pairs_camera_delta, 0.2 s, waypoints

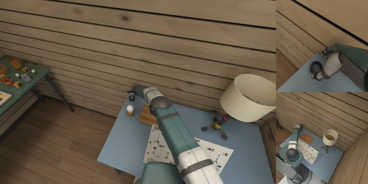R -52 27 1130, -32 61 73, 12 -73 67, 66, tips 15 6 125, 24 88 126, 6 87 126. Base. Camera 1692, 0 -63 -78

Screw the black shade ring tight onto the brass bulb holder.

position x=-1 y=+7 z=+11 rotation rx=+0.7 ry=-0.3 rz=-0.6 grip=-1 thumb thumb_x=+0 thumb_y=+0 thumb_z=+0 index index_x=+0 index_y=+0 index_z=+0 middle middle_x=+0 middle_y=+0 middle_z=+0 | base forward=+0 left=+0 turn_left=+0.0
